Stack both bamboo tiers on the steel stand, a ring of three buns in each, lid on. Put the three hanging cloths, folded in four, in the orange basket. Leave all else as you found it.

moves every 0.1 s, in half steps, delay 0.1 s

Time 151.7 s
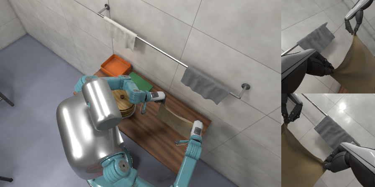C560 R599769350522586547535448578000t514542624i519551626m505550625e550765247 L552769387538592514413540470000t513455625i524451625m504451626e490779427

R498516498 L498516496496498506500
hold
R500500500 L500500500
hold
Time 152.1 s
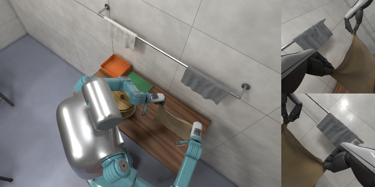C560 R598771349521587545535450579000t514542624i519551626m505550625e550765247 L552771386535593513413537469000t513455625i524451625m504451626e490780426

hold
hold
hold
hold
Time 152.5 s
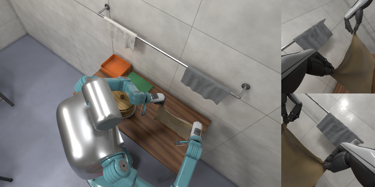C560 R598771349521587545536450579000t514542624i519551626m505550625e550765248 L552771386535593513413537469000t513455625i524451625m504451626e490780426

hold
hold
hold
hold
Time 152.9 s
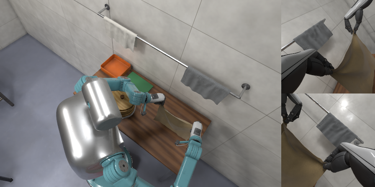C560 R598771349521587545536450579000t514542624i519551626m505550625e550765248 L552771386535593513413537469000t513455625i524451625m504451626e490780426

hold
R502508502 L502506502
R506514506 L504514506
R509522509 L507522512
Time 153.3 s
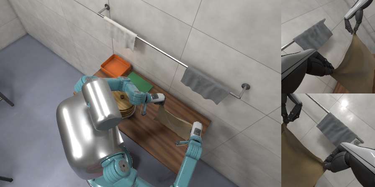C560 R599772350521587545536450579000t514542624i519551626m505550625e550766248 L552772387535593513413537469000t513455625i524451625m504451626e489780426

R511524511 L509526513
R513526513 L509526515
R513524515 L511524517
R515522517 L513520519
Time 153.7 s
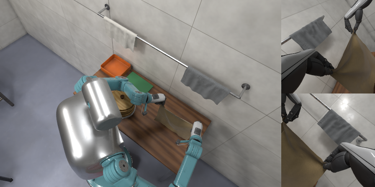C560 R602778353521587545535450579000t514542624i519551626m505550625e551768251 L555778391535593513413537469000t513455625i524451625m504451626e485783429

R515520519 L515520519
R517518519 L515518521
R517518519 L515518523
R517518521 L515518521
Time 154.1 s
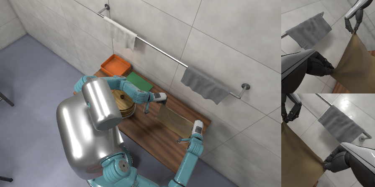C560 R605782357520587545535450579000t514542624i519551626m505550625e552770256 L557781395535593513413537469000t513455625i524451625m504451626e481784431

R517518519 L515520519e485498515
R515520519 L513522519
R515522517 L513522519
R513524517 L513522517
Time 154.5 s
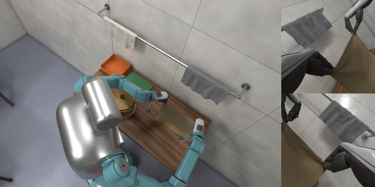C560 R609787361521587545536450579000t514542624i519551626m505550625e553771261 L561787399535593513413537469000t513455625i524451625m504451626e478784434

R515522517 L513522517
R515522517 L513522517
R513522517 L513522519
R513522517 L513522519
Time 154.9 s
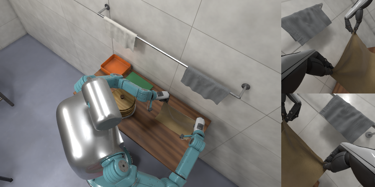C560 R611791365520587545536450579000t514542624i519551626m505550625e553773266 L563791403535593513413537469000t513455625i524451625m504451626e476784435

R515522517 L513522517
R515522517 L513522517
R513522517 L515524517
R513522517 L515524517
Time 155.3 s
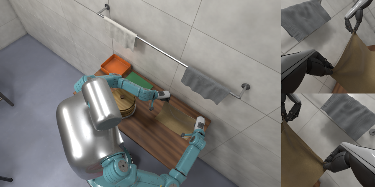C560 R615796369521587545535450579000t514542624i519551626m505550625e554774271 L567796407535593513412537469000t513455625i524451625m504451626e474785436

R515522517 L513522519
R515524517 L513522519
R513524517 L513522517
R513522517 L513524517
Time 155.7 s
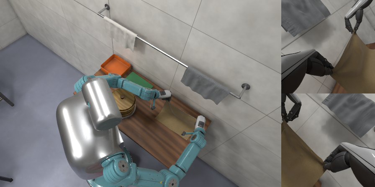C560 R617801372520587545536450579000t514542624i519551626m505550625e554775277 L569801410535593513412537469000t513455625i524451625m504451626e473785436

R513522515 L513524517
R513524515 L511524515
R513526515 L511524515e496498506
R513526515 L511526515
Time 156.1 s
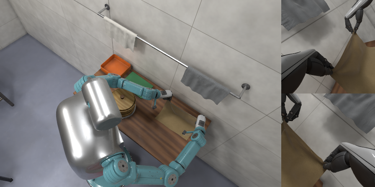C560 R620806376521587545535450579000t514542624i519551626m505550625e554775283 L572806413535593513413537469000t513455625i524451625m504451626e472786437

R511526513 L511526513
R511524509 L509526511
R509522509 L506522508
R506518508 L504518506
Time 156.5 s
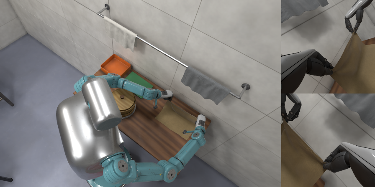C560 R622811378521587545535450579000t514542624i519551626m505550625e553776289 L574811416535593513413537469000t513455625i524451625m504451626e471786436

R504512504 L504512506
R502506502 L502506504
hold
R500500500
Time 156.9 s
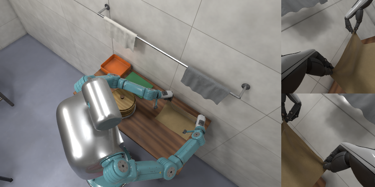C560 R623813379521587545536450579000t514542624i519551626m505550625e553776291 L575813417535593513413537469000t513455625i524451625m504451626e471787436

hold
hold
hold
hold
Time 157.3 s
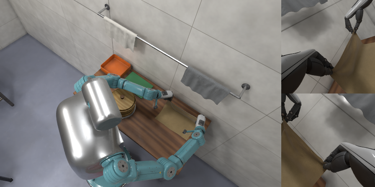C560 R623813379521587545536450579000t514542624i519551626m505550625e553776291 L575813417535593513413537469000t513455625i524451625m504451626e471787436

Le503488512
Le510468527
L502500500e516454537
Le518448537
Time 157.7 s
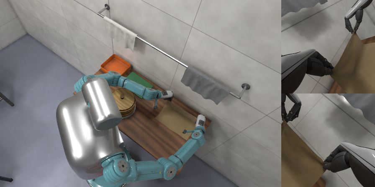C560 R622813379521587545536450579000t514542624i519551626m505550625e553776291 L575813417535593513413537469000t513455625i524451625m504451626e473781441

L500500500e518446533
Le520444529
Le522444525
Le521444521
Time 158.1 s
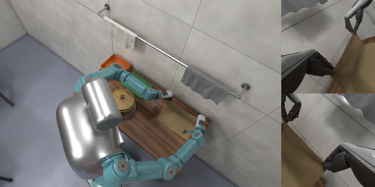C560 R622813379521587545536450579000t514542624i519551626m505550625e553776291 L575813417535593513413537469000t513455625i524451625m504451626e477770447

Le523442517
Le523444513
hold
L500500500
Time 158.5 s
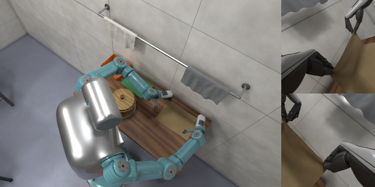C560 R623813379521587545536450579000t514542624i519551626m505550625e553776291 L575813417535593513413537469000t513455625i524451625m504451626e482760449

hold
hold
R496502494 L496502494e502494500
R491506489 L491504489498500502500
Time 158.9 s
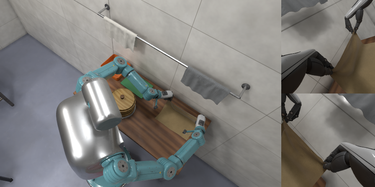C560 R622813378521587545536450579000t514542624i519551626m505550625e552776290 L574813416535593513413537469000t513455625i524451625m504451626e482759449

R487508481 L487506481498500506500
R485510479500498500500 L483510477496498508500
R485512477 L482512475496498506500
R485514479 L483514477498500506500
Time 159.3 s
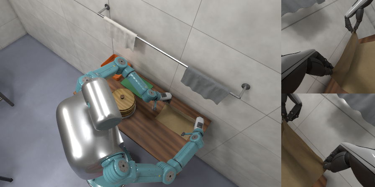C560 R619815374520587545535450579000t514542624i519551626m505550625e551779284 L571815411530595511411532467000t513455625i524451625m504451626e483760448

R485518479 L485516477498500506500
R485518479 L485518477498500506500
R487520479 L485520479496498508500
R487520481500498500500 L485522481496498508500
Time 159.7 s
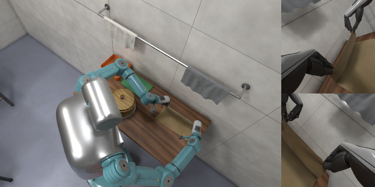C560 R616819370521587546535450579000t514542624i519551626m505550625e549782279 L568819407526596510410528466000t513455625i524451625m504451626e484762446

R487524481 L487522483498500506500
R487524481e493510478 L487524483498500506500
R487522483 L487524483498500506500
R487524483 L487524483498498506500e506506492
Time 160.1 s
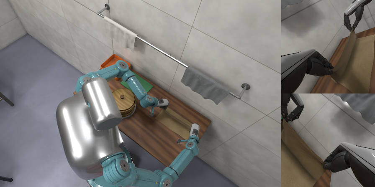C560 R613824366520587546534450580000t514542624i519551626m505550625e547784275 L565824403522597508409523466000t513455625i524451625m504451626e484765445

R489524485 L487524483498498504500e505506490
R489524485500498500500 L487524483498500504500
R489526485 L487526483498500506500
R489526485 L489524483498498506500
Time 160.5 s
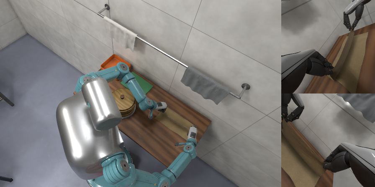C560 R610830362520587546534450580000t514542624i519551626m505550625e544786273 L562830399518598507408519465000t513455625i524451625m504451626e485767442

R489528483 L489526483
R489526483 L489526485498500502500
R489524485 L489524487
R491520487 L489520487
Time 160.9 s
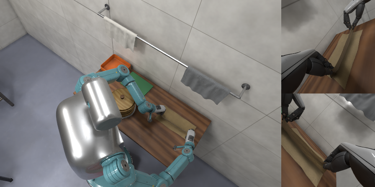C560 R608834359520587546534450580000t514542624i519551626m505550625e541789271 L559834396516598506408517464000t513455625i524451625m504451626e485770440

R493516490 L491516489
R496512492 L496510492
L498506496
hold
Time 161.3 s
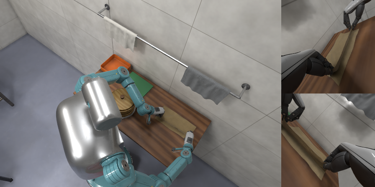C560 R607837357520587546534450580000t514542624i519551626m505550625e539790270 L558837394516598506408517464000t513455625i524451625m504451626e485772438

hold
hold
R500504498 L498504498
R498508496 L496508496
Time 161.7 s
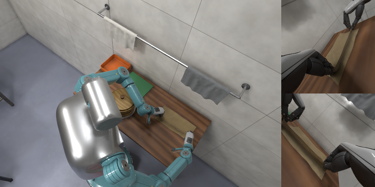C560 R607837357520587546534450580000t514542624i519551626m505550625e539790271 L558837394516598506408517464000t513455625i524451625m504451626e485772438

R496510494 L494512494
R494512492 L494512494
R494514492 L494512494
R496512492 L496512492e504502496
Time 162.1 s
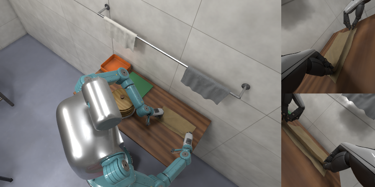C560 R606840356520587546534450580000t514542624i519551626m505550625e537792270 L557840392516598506408517464000t513455625i524451625m504451626e485774437

R496510494 L496512494
R498508496 L496508496
hold
L498506498
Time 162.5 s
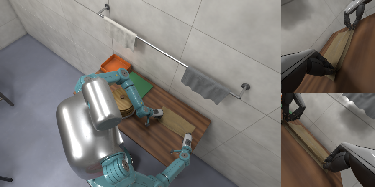C560 R605841355520587546534450580000t514542624i519551626m505550625e537792270 L557840392517598506408518464000t513455625i524451625m504451626e485774437

hold
L498506498
hold
hold
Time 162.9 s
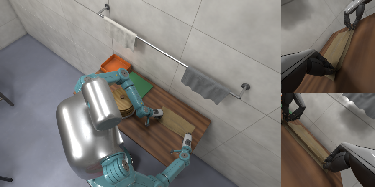C560 R605841355520587546534450580000t514542624i519551626m505550625e537792270 L557840392517598506408518464000t513455625i524451625m504451626e485774437

L500500500500500500500
hold
hold
hold
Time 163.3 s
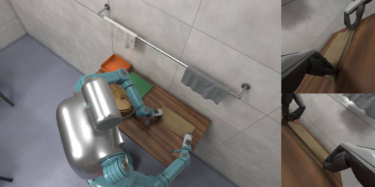C560 R605841355520587546534450580000t514542624i519551626m505550625e537792270 L557840392517598507408518464000t513455625i524451625m504451626e485774437

L500500500
hold
hold
hold
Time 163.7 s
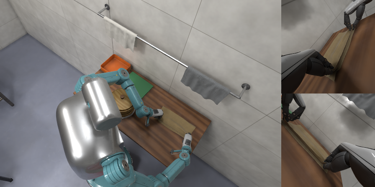C560 R605841355520587546534450580000t514542624i519551626m505550625e537792270 L557840392517598507408518464000t513455625i524451625m504451626e485774437

Rt503520492 Lt504480492i495514494
Rt503513495i501491496m500497498 Lt503488495i496509496m501504497
Rt502501498i502500498m499504499 Lt502501498i496499499m500496498
Rt501494500i502509501m499508500 Lt501509499i496490500m500491499
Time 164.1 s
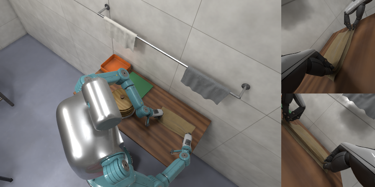C560 R605841355520587546534450580000t514542624i521553626m504552625e537792270 L557840392517598507408518464000t513455624i523451625m504450626e485774437

Rt501492500i501506499m500507500 Lt503510500i498489500m500491499
Rt501491501i500505499m500505500 Lt504509501i499487500m500493500
Rt501491501i500501499m500502500 Li499493500m500497501
Rt500492502 Lt500501500i500499500m500500501
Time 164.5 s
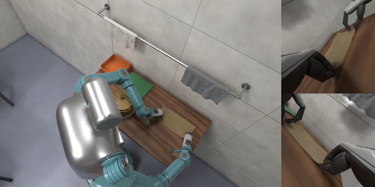C560 R605841355520587546534450580006t515538623i521559625m504559625e537792270 L557840392517598507408518464011t515466624i521439625m504440625e485774437

Rt500488502i500503501m500503500 Lt500503500i500499500m500498500
Rt500488502 L500502500t500502500
R500502498t500486502i500504500m500504500 L498504498t500503500i500498500m500497499
R500502498500498502500t500484502i500504500m500504500 Lt500504500i500497500m500496500
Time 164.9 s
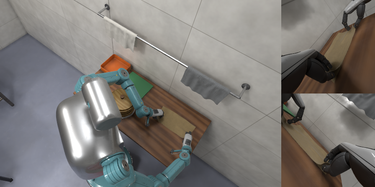C560 R605840355520587546534450580013t516534623i521562626m504562625e537792270 L556841392517598506408518464015t515468624i521438625m504438625e485774437

R498500498t500484502 L500498498
R498498498t500482501i500504500m500504500 L500492498t500505500i500495500m500495500
R496496496 L498488498
R496490494t499486501 L498482496
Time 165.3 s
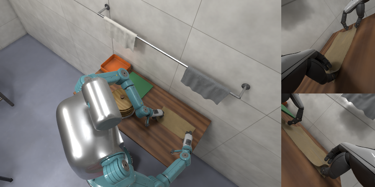C560 R605839355519587546533450580028t516523624i521566625m504566625e537792268 L556839391517598507408518464024t515473624i521433625m504433625e485774437

R494482494 L498478494
R496474494t499495501 L496472494
R496468494t500504500i500502500m500502500 L496470494t500502500i500498500m500498500
R496466496t500509500 L496468496
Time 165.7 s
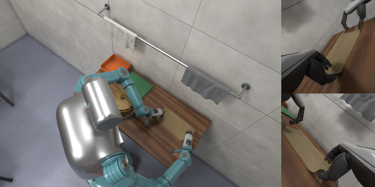C560 R604834353519587546533450580037t515515625i521567625m504567625e538790264 L555834390517598506408518464027t515474624i521432625m504432625e485773438

R496470496t500509499i500502500m500502500 L498472496e506484508
L498484500500500502500
R500494500t500503500 L500494500
L500500500
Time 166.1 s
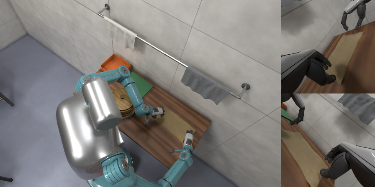C560 R603830353519587546533450580030t515524624i521569625m504569625e539788261 L555830390516599506408517464030t515475624i521431625m504431625e486770439

hold
Lt500501500
R496500502498504500500 L504498504500504500500
R490494507494510502500 L509494513500512502500
